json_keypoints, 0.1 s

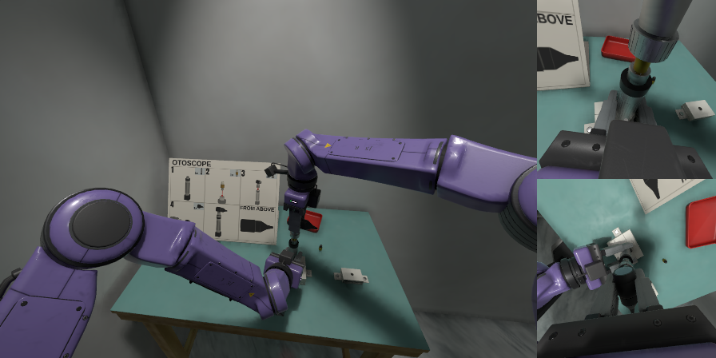R 536 -87 221, 0 1 -100, 89 -45 0, 29. L 542 -87 78, 81 -38 -46, -43 -91 0, 30. Camera 139 -2 616, 84 -2 -54, -2 -100 0
{"right": {"points": [535.3, -88.2, 341.1, 514.2, -76.3, 221.0, 557.6, -98.5, 221.1]}, "left": {"points": [445.4, -41.7, 132.9, 531.6, -109.6, 78.3, 552.7, -64.7, 78.3]}}

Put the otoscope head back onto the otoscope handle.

{"right": {"points": [534.6, -99.0, 331.6, 523.1, -76.7, 212.7, 548.7, -105.7, 211.1]}, "left": {"points": [445.7, -42.0, 132.8, 533.9, -105.5, 78.1, 550.9, -69.3, 78.1]}}
